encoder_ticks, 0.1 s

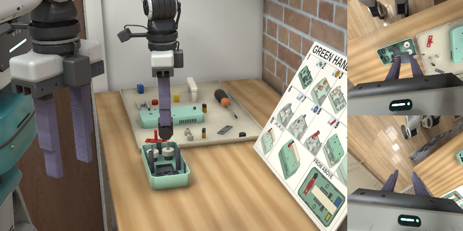R joints 148 74 -123 124 -65 101 -101, 323 -331 237, 0 0 -100, 52 85 0, 49. L joints 113 34 -112 108 105 -77 72, 423 137 121, 0 1 -100, -6 100 1, 31. Torso joints 384. Base. Camera 529 -1031 574, -7 93 -36, 100 6 -3
3733,2889,646,3456,1307,3202,903,49,3332,2440,776,3282,3247,1174,2870,31,384,0,0,2048

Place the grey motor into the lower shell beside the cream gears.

3733,2890,646,3457,1307,3201,903,49,3313,2372,772,3262,3241,1209,3020,1,384,0,0,2048
